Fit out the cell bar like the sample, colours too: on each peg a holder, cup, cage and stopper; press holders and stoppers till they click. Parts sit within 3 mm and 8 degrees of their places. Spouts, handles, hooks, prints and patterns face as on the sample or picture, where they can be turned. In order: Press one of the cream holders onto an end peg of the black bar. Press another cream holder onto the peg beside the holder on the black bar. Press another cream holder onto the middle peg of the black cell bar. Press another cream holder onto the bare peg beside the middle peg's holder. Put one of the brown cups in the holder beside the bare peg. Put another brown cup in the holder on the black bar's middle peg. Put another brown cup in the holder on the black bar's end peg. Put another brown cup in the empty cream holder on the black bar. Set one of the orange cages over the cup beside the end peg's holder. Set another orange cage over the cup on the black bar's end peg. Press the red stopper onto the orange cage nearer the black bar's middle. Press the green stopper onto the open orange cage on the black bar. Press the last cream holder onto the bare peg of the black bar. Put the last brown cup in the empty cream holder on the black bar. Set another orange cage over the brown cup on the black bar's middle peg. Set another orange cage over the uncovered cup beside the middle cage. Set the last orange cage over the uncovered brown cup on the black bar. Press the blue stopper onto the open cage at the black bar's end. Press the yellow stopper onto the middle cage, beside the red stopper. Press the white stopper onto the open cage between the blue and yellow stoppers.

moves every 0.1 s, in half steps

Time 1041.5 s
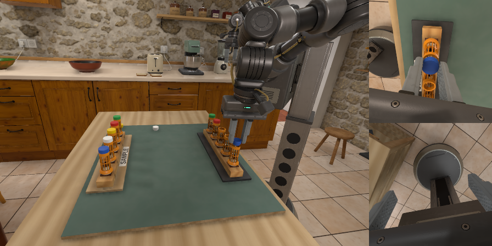C522 R568523552500600500558500582110e615442598 L539565373500599511400500500024e596477384

L500512500
L500508500
hold
hold
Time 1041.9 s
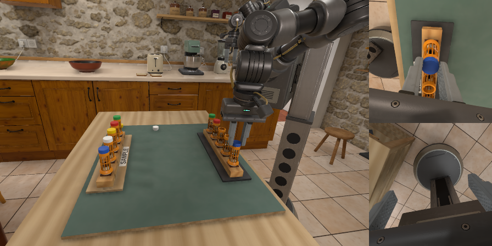C522 R568523552500600500558500582110e615442598 L539566373500599511400500500024e596478384

hold
L500510500
L499516502
L500524503
L500530500
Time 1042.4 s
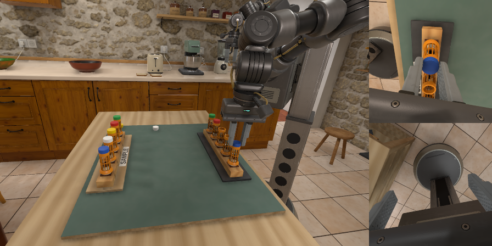C522 R569523553500600500558501582110e615442598 L539567374499600510400499500024e596478383

hold
L498526499
L498516499
L500504497
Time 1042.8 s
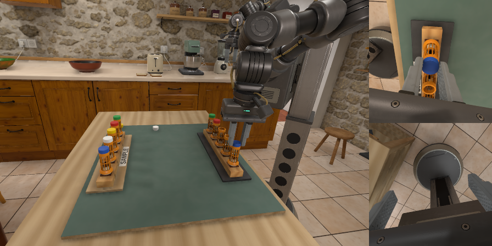C522 R568523552500600500558500582110e615442598 L539567374500599510400500500024e596478383

L500502497
hold
hold
hold
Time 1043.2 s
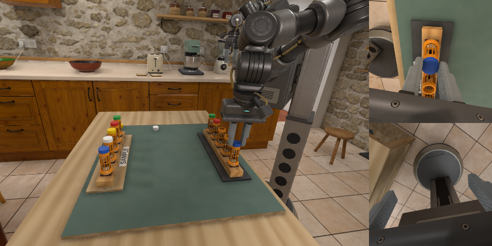C522 R568523552500600500558500582110e616442598 L539567374500599511400500500024e596478384

L500502500500500500521
hold
hold
hold
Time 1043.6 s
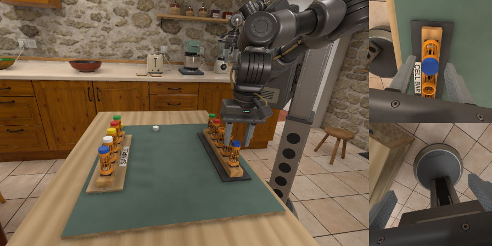C522 R568523552500600500558500582110e615442598 L539567374500599511400500500045e596478384

L500498500
L500486500
L495474504
L477468518
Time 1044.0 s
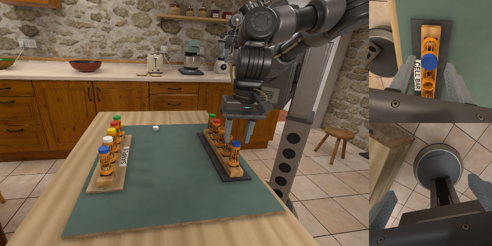C522 R568523552500600500558500582110e615442598 L538563374500599511400500500045e596476384

L455470532497500500500
L432482547
L416496558
L408506562498500499500
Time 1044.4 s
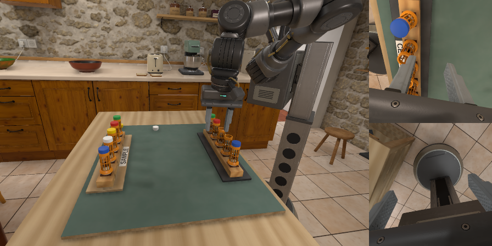C522 R568523552500600500558500582110e616442598 L523560384500600509400500500045e586474385

L408512562497500500500
L410514563
L413516563497500500500
L412518560e405512516
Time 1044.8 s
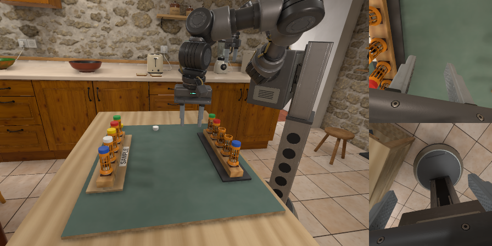C522 R568523552500600500558500582110e615442598 L504563397500600507400500501045e566477385

L411520562e403506526
L408522562499500502500
L410522563496500502500
L412522560
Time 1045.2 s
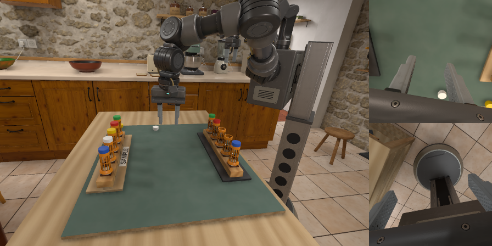C522 R568523552500600500558500582110e616442598 L487567409500600505400500501045e545480391

L412522560
L414524559499500502500
L416524558497500500500
L416524558
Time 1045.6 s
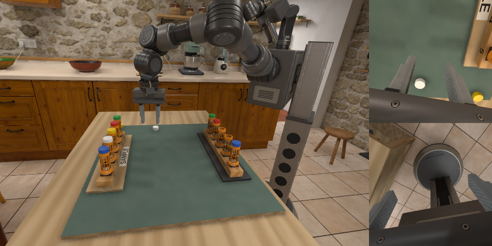C522 R568523552500600500558500582110e616442598 L469573421501600504400501500045e525486401

L412524560496500502500
L411524562
L410524563
L408526562499502502500
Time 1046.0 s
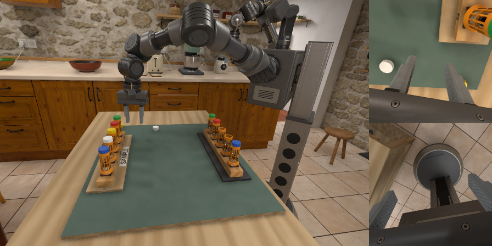C522 R568523552500600500558500582110e616442598 L448579435501600502400501500045e508487420

L412526560
L424522554499502502500
L436516545
L454510533498500503500
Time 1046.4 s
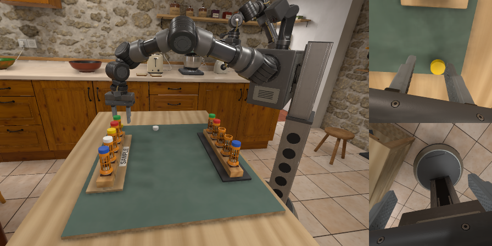C522 R568523552500600500558500582110e616442598 L433584446501600501400501501045e496494441

L473506520
L486502509
hold
hold
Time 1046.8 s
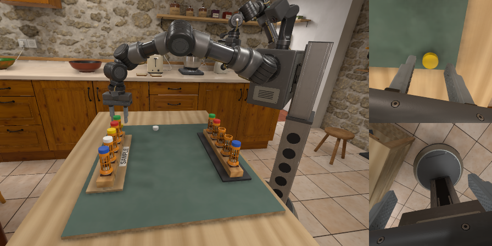C522 R568523552500600500558500582110e616442598 L430585448500600500400500500045e494496446

hold
L502510501
L502520501
L500522500
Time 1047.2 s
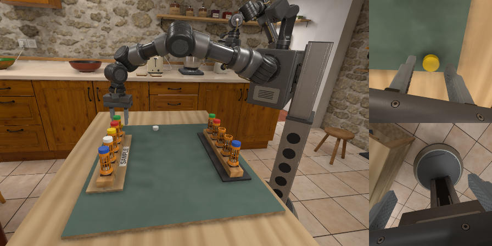C522 R568523552500600500558500582110e616442598 L430587448500600500400500500045e494497445

L499516502
L499510502
hold
hold
hold
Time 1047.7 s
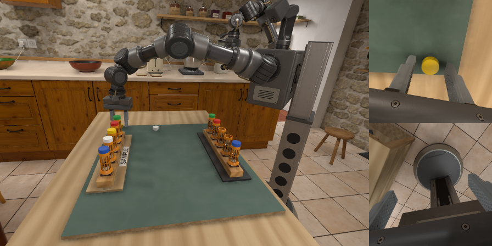C522 R568523552500600500558500582110e616442598 L430589448500600500400500500045e494499445

L501498498500500500460
L501498498500500500460
L500500500500500500460
L502500501500500500462
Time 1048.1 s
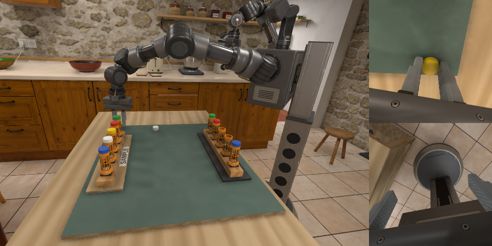C522 R568523552500600500558500582110e616442598 L430589448500600500400500500025e494499445

hold
hold
L500492500
L504480498
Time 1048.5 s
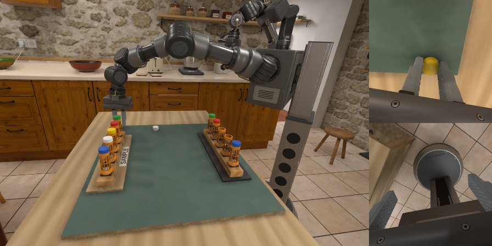C522 R568523552500600500558500582110e616442598 L430588448500600500400500500024e494498445

L520464492
L547450479
L573446466
L592452458
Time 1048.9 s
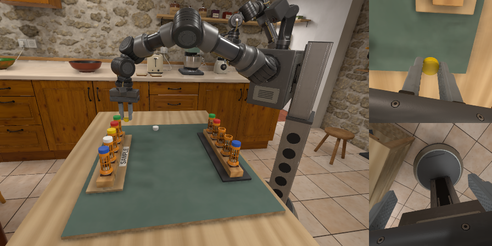C522 R568523552500600500558500582110e615442598 L441578443499600500400499500024e500489435

L598462457
L600468456
L600472456
L600474456e574486418
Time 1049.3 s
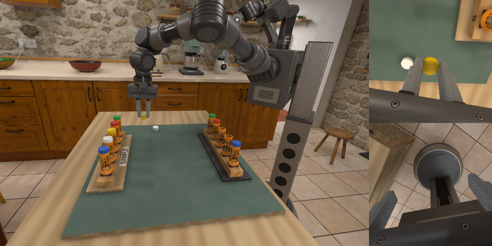C522 R568523552500600500558500582110e615442598 L462572434499600500400499500024e516483412

L603476453e580478430
L604478454500500497500e586470439
L607480454e591466449
L605482453e594466454
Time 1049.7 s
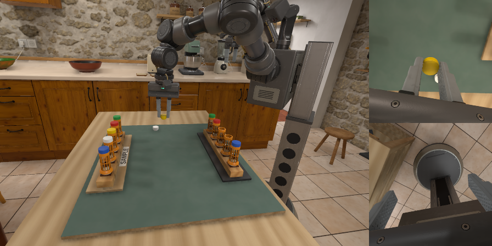C522 R568523552500600500558500582110e615442598 L481568426499600500400499501024e534478398

L605484453
L605484453
L605484453
L605486453e609486472
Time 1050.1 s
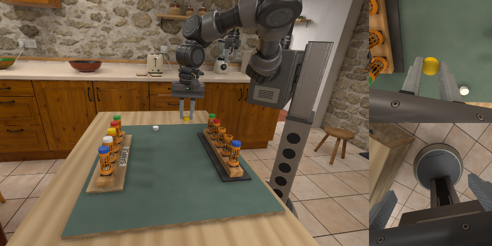C522 R568523552500600500558500582110e615442598 L506564415499600500400499501024e556473390

L605488453e611492476
L603490453e614492486
L596492456e608492494
L583494463
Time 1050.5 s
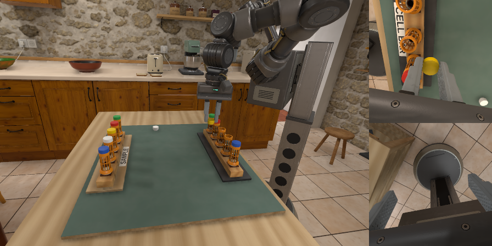C522 R568523552500600500558500582110e616443598 L527563405500600500400500501024e580472386

L563498474
L539502484
L520504490
hold
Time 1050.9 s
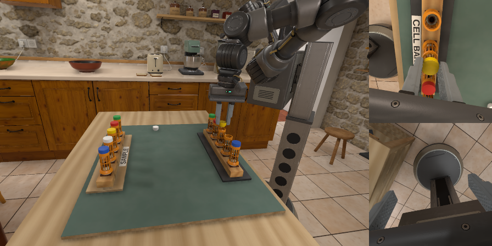C522 R568523552500600500558500582110e616442598 L534563402500600500400500501024e590472387

hold
hold
L500506500
L500514500
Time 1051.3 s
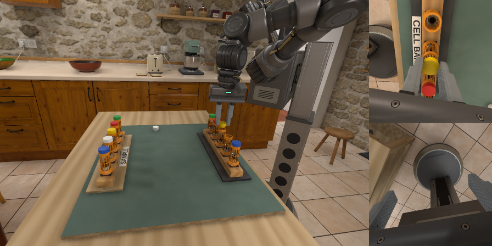C522 R568523552500600500558500582110e616442598 L534564402500600500400500501024e590472386

L500516500
L500514500
L501510498
L503506500
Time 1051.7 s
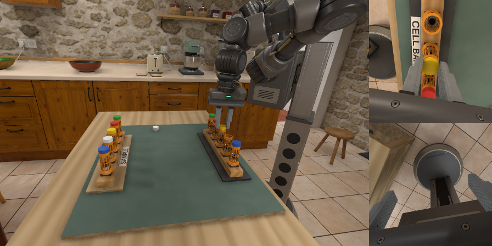C522 R568523552500600500558500582110e616442598 L534566402500600500400500501024e589474385

L500504500
L500504500
hold
hold
L500510500
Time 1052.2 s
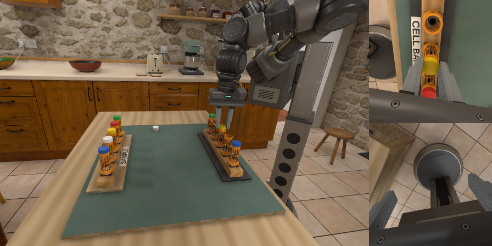C522 R568523552500600500558500582110e616442598 L534566402500600500400500500024e589474385

L500516500
L500524500
L500530500
hold
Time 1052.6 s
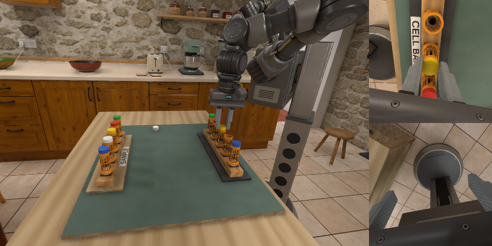C522 R569523553500600500558501582110e615442598 L534567402499600500400499500024e589475385

L498526499
L500512497
L500502497
L498498499
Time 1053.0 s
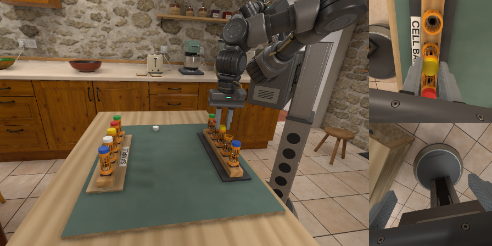C522 R568523552500600500558500582110e616443598 L534567402500600501400500501024e589475385

hold
hold
hold
L500498500499500502521
hold
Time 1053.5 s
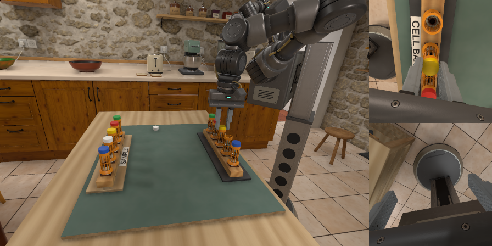C522 R568523552500600500558500582110e616442598 L534567402500600500400500501024e589474385

hold
hold
hold
hold
hold
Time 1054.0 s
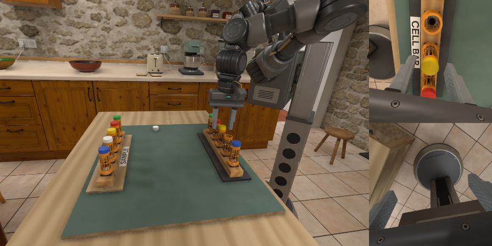C522 R568523552500600500558500582110e616442598 L534567402500600500400500501045e589474385

L500488500
L498476503
L483468513
L464470526
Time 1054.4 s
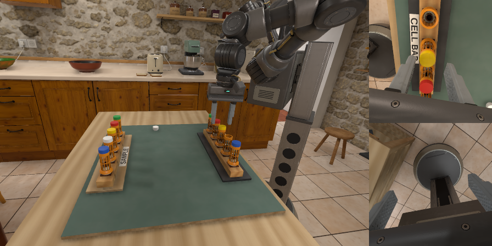C522 R568523552500600500558500582110e616442598 L532562404499600500400499500045e589472387

L441484541
L423502553
L415518557
L414528559
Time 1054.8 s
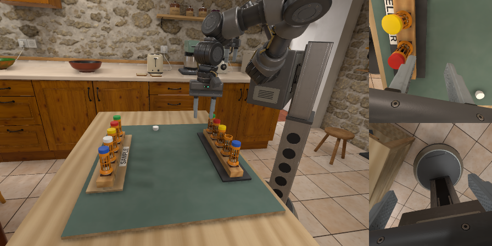C522 R568523552500600500558500582110e616442598 L516563415500600500400500500045e571471388

L416532558
L419532558500500500500
L420534556
L419538555
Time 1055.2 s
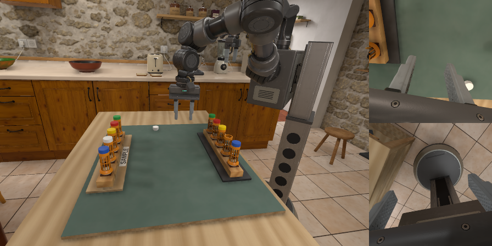C522 R568523552500600500558500582110e616442598 L498570427501600500400501500045e547477391

L419540555
L420540556
L420540556
L424538551
